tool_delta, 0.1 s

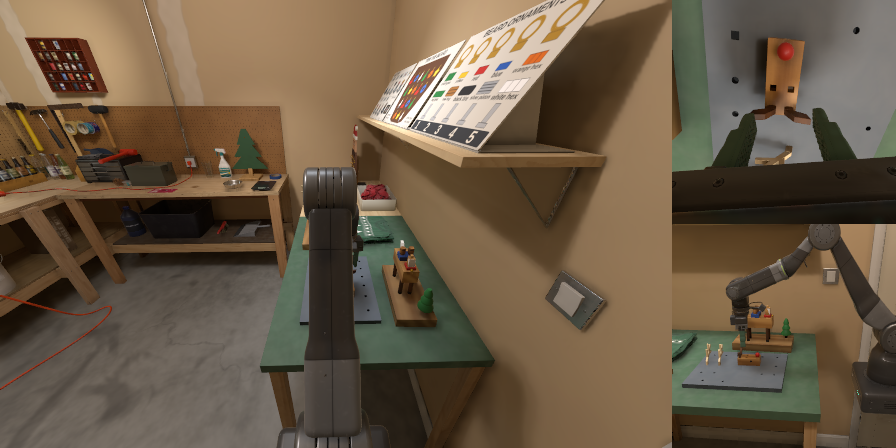R 45 568 718, 0 100 0, -97 0 -23, 54. Base. Camera 693, 0 47 88, 100 0 0

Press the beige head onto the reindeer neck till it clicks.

R504498505500500517503
